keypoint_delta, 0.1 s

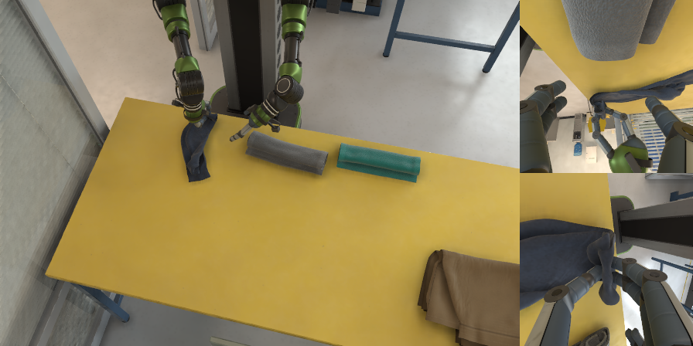R -248 1470 1032, 13 89 44, 27 -46 85, 5, tips 0 -11 147, 12 11 148, -12 11 148. L -111 1452 969, -60 78 18, -43 -13 -89, 106, tips 0 62 145, 12 -61 147, -12 -61 147. Base. Camera 2328, -3 88 47, 100 3 0

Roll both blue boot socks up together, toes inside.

R502505503504487526499489516t500513495i500488496m500489496 L500500500498499496502501504t500501500i500500500m500500500 B500500500
